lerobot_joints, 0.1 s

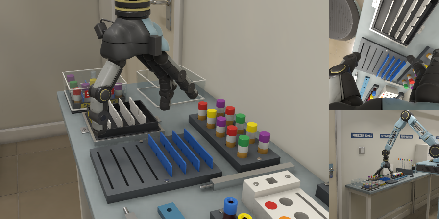R joints 2 41 11 115 -16 25 1, 641 69 84, 0 0 -100, 94 34 0, 131, tips 0 -78 176, 30 124 157, 0 76 178, -30 125 157. Torso joints 591. Camera 439 -536 370, 36 84 -41, 92 -39 1
{"j1.pos": 1.8, "j2.pos": 40.9, "j3.pos": 10.6, "j4.pos": 115.4, "j5.pos": -16.4, "j6.pos": 25.2, "j7.pos": 1.2, "grip.pos": 86, "thumb_x.pos": 0.0, "thumb_y.pos": -78.2, "thumb_z.pos": 176.2, "index_x.pos": 30.3, "index_y.pos": 124.4, "index_z.pos": 157.1, "middle_x.pos": 0.0, "middle_y.pos": 76.0, "middle_z.pos": 178.0, "ring_x.pos": -30.3, "ring_y.pos": 124.7, "ring_z.pos": 156.8, "t1.pos": 591.0}

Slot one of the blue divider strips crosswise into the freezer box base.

{"j1.pos": 7.5, "j2.pos": 41.8, "j3.pos": 15.1, "j4.pos": 114.7, "j5.pos": -22.1, "j6.pos": 26.5, "j7.pos": -12.8, "grip.pos": 86, "thumb_x.pos": 0.0, "thumb_y.pos": -78.3, "thumb_z.pos": 176.1, "index_x.pos": 30.3, "index_y.pos": 124.4, "index_z.pos": 157.0, "middle_x.pos": 0.0, "middle_y.pos": 76.1, "middle_z.pos": 177.9, "ring_x.pos": -30.3, "ring_y.pos": 125.7, "ring_z.pos": 156.3, "t1.pos": 591.0}
